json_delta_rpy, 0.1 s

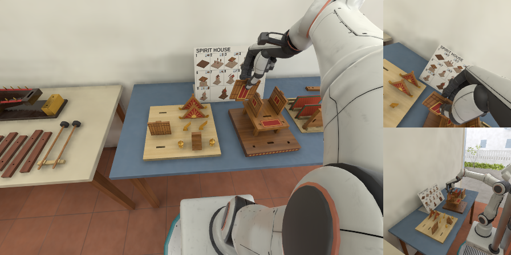R 507 -100 263, 2 11 -99, 100 5 2, 3, tips 21 55 176, 33 79 178, 9 79 177, -14 60 79, -31 59 72. Base. Head -4 51. Camera 16 151 615, 63 -4 -78, -7 -100 0

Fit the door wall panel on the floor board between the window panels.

{"arm": {"position": {"x": -3.0, "y": -23.1, "z": 8.6}, "rotation": {"roll": 0.3, "pitch": 0.1, "yaw": 0.3}, "grip": 0.00}}
